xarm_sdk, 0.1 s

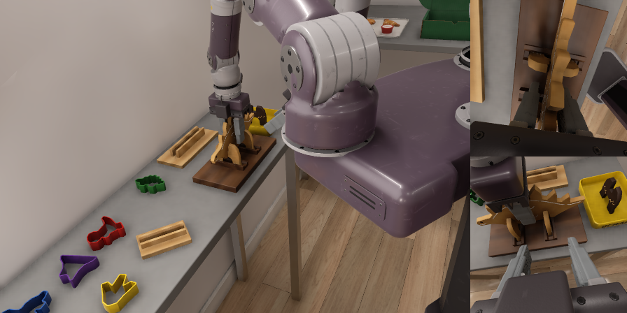R 447 28 124, 62 40 -68, 54 -84 0, 56. L 517 118 81, 0 -1 -100, -84 -55 0, 29. Base. Camera -337 531 630, 76 -36 -54, -49 -87 -10
right.set_servo_cartesian([447.2, 28.4, 124.2, 179.9, -47.5, 32.7])
right.set_gripper_position(507)
left.set_servo_cartesian([516.6, 118.3, 80.7, 179.8, -0.3, -56.9])
left.set_gripper_position(258)
base.move(0.0, 0.0, 0.0)

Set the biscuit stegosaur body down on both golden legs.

right.set_servo_cartesian([446.9, 28.3, 124.5, 179.9, -47.6, 32.8])
left.set_servo_cartesian([516.5, 118.3, 82.5, 179.7, -0.3, -56.8])
base.move(0.0, -0.1, 0.0)
